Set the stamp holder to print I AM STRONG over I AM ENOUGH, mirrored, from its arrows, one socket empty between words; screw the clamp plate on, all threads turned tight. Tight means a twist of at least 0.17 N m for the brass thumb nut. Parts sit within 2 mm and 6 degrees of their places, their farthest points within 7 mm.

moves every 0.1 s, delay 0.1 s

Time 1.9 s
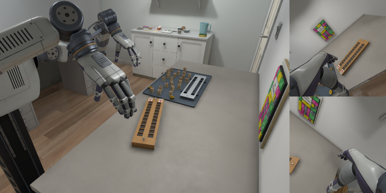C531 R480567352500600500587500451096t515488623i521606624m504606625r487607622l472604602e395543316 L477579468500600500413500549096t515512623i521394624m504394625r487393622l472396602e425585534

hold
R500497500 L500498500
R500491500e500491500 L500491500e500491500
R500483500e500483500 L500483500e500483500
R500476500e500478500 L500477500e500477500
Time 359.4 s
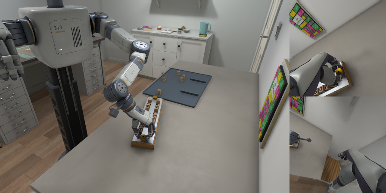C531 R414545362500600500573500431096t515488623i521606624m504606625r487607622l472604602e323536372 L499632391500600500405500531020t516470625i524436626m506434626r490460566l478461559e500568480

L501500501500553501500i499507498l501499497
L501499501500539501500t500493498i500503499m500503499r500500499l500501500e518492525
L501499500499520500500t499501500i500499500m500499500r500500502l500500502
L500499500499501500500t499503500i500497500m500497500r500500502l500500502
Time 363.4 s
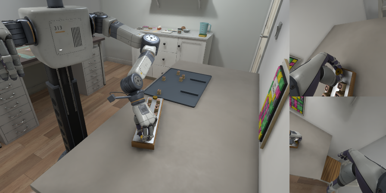C531 R414545362500600500573500431096t515488623i521606624m504606625r487607622l472604602e323536372 L500632392500600500444500583018t516469624i524438625m506435625r490460560l479461554e508565491

L501500500500496500500t500502500i500498500m500498500
L501500500500486500500t500504500i500496500m500496500
L500500500500471500500t499505500i500494500m500494499r500500502l501500502
L499501499500454500500t498505500m500497500l500500502e478508471
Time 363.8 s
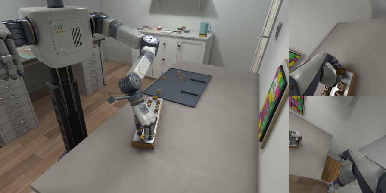C531 R414545362500600500573500431096t515488623i521606624m504606625r487607622l472604602e323536372 L500632392500600500428500570026t517473624i524433625m506431625r490461561l479461556e506566488

L499501499500443500500t499501500i500499500m500501500r500500502l500500502
L499500498501441500500t499500500r500500502l500500502
L498500499501453500500t499494500i500505500m500505500r500499503l501500503
L498500500501474499500m500505500
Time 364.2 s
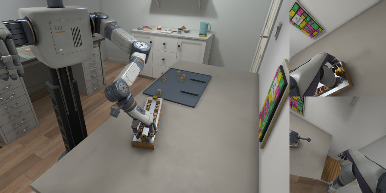C531 R413545362500600500573500431096t515488623i521606624m504606625r487607622l472604602e323536372 L500632391499600500400499499027t515474624i524433625m506432626r490460565l479461559e491570472

L500500501500500499500t500495500i500505500m500501500l500500501e500497499
L500500502500522500500t500496500i500505500e519494515
L500500502500539500500t500501500i500505500
L500500501500551500500t500497499i499501499m500504499
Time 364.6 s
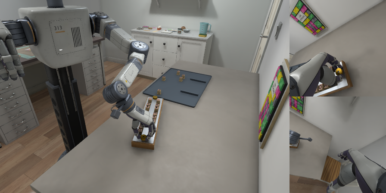C531 R414545362500600500573500431096t515488623i521606624m504606625r487607622l472604602e323537372 L500632391500600500403500522020t515470625i524437626m506433626r490460566l479461560e497569477

L500500501500555501500t500491497i499503498m500506498r500500498l500500498e533490538
L500500501500552501500t501485495i499506497m500508497r500500497l501500497
L500499501500539500500t500493499i500503500m500503499r500500499l500500499
L501499500499520500500t499502501i500500501m500499501r500500502l500500502
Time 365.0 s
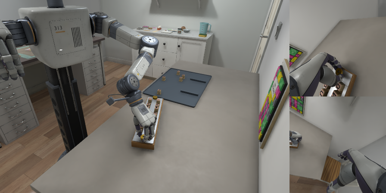C531 R414545362500600500573500431096t515488623i521606624m504606625r487607622l472604602e323536372 L500632392500600501440499580018t516469624i524437625m506435625r490460564l479461558e507565490

L500499499499501500500t499504500i500498500m500497500r500500502l500500502
L500500500500486500500t499505500i500496500m500495500
L500500500500471500500t499506500i500492500m500494500e488504482
L500500499500455500500t500504500i500494500m500498500
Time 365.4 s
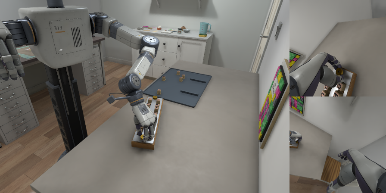C531 R414545362500600500573500431096t515488623i521606624m504606625r487607622l472604602e323536372 L500632392500600500428500569029t515475625i524432626m506430626r490460566l479461559e506566488

L500500498500444500500t500501500i500499500m500502500e468508460
L499500498500440500500t500499500
L499499499500452499500t500494500i500506500m500505500
L498500500501474499500i500506500m500506500
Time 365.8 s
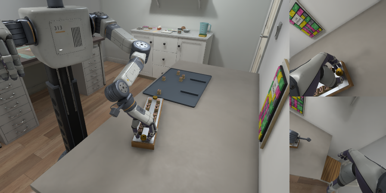C531 R413545362500600500573500431096t515488623i521606624m504606625r487607622l472604602e323536372 L500632391500600499400500499028t515474625i524432626m506432626r490460566l479461559e492570472

L500500501501500500500t500494500i499506500m500501500
L500501501500522500500t500495500i499506500e518496516
L501500501500539500500t499500500i500506500
L501500501500551500500t500495499i500503499m500505499
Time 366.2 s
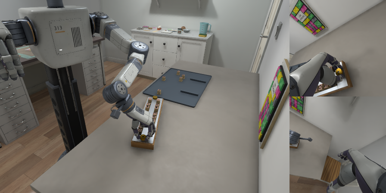C531 R414545362500600500573500431096t515488623i521606624m504606625r487607622l472604602e323536372 L499632391500600500402500522020t516471625i524438626m506433626r490460566l479461559e496569477

L501500501500555500500t500489497i499504498m500507498r500500498l500500498e534490540
L501500502500552500500t501483494i499505497m500508497r500500497l501500497
L501500501500539500500t500492498i500503499m500503499r500500499l500500499
L502499501499520500500t499502501i500501501m500499501r500500502l500500502
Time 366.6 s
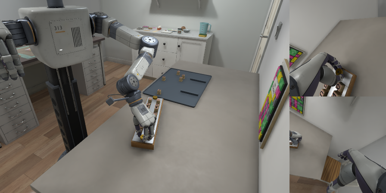C531 R414545362500600500573500431096t515488623i521606624m504606625r487607622l472604602e323536372 L500632392500600501440500580018t517469624i524438625m506435625r490460563l479461557e507566490

L501499500499502500500t499504501i500499501m500497500r500500502l500500502
L500500500500486500500t499506500i500496500m500495500e496500493
L500501500500470501500t499507499i500490499m500493499
L500500499500454500500t499504499i499490499m500497500r500500501
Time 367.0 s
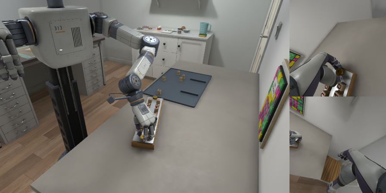C531 R414545362500600500573500431096t515488623i521606624m504606625r487607622l472604602e323537372 L500632392500600500428500569029t516476625i524433626m506430625r490460565l479461559e506566488

L499500499500444500500t499500500i499497500m500501500e467510459
L499500498500441500500i500502500m500503500
L499500499501453499500t500494500i500505500m500505500
L499500500501475499500t500493500i500506500m500505500
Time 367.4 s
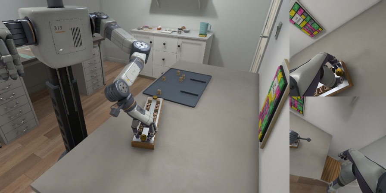C531 R413545362500600500573500431096t515488623i521606624m504606625r487607622l472604602e323536372 L500632391500600500400500499029t515475625i524431626m506432625r490460566l479461559e491570472

L500500501500499500500i500506500m500505500
L500500501500522500500t500495500i500506500m500500499e518495515
L500500501500539500500t500499500i500506500
L500500501500551500500t500496499i500502499m500503499
